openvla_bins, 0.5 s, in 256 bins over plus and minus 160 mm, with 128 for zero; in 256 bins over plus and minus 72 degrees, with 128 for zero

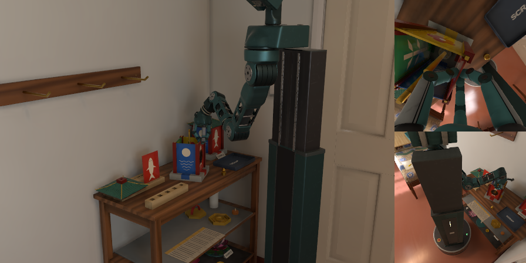R 26 50 2084, -3 96 28, 92 14 -37, 0, tips 0 -12 152, 5 3 151, -7 4 152. Base. Camera 782, -1 -96 -26

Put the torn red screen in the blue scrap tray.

127 87 117 128 128 128 9 128 129 127 126 127 127 129 127 127 128 128 128
